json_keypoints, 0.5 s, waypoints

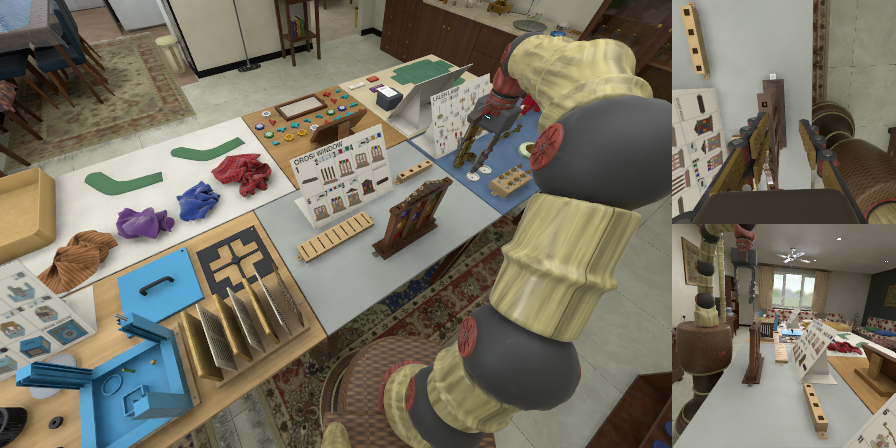R 595 -193 375, 0 0 -100, -83 -55 0, 40. Base. Camera 5 190 878, 58 1 -81, 1 -100 0
{"arm": {"points": [595.3, -193.2, 494.7, 620.3, -176.4, 374.7, 570.2, -209.8, 374.7]}, "base": [0.0, 0.0, 0.000]}

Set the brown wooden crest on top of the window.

{"done": true}
